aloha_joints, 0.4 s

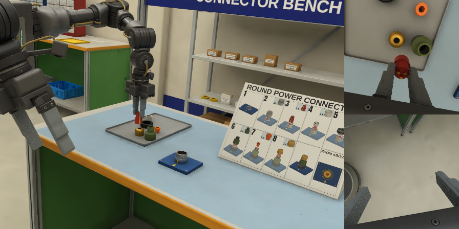R joints 1 117 15 143 -63 7 -73, 384 -426 305, 42 2 -91, 66 -69 30, 110. L joints 104 49 -116 115 -72 2 28, 463 345 113, 0 0 -100, 81 -59 0, 23. Torso joints 849. Base. Camera 575 -962 551, 1 95 -32, 100 1 8
[1.823, 0.856, -2.031, 2.006, -1.260, 0.037, 0.487, 0.20, 0.022, 2.042, 0.258, 2.491, -1.096, 0.115, -1.279, 1.00, 0.849, 0.000, 0.000, 0.000]

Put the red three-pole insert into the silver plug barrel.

[1.778, 0.505, -2.011, 1.660, -1.219, 0.146, -0.027, 0.13, 0.025, 2.041, 0.258, 2.490, -1.096, 0.117, -1.281, 1.00, 0.849, 0.000, 0.000, 0.000]
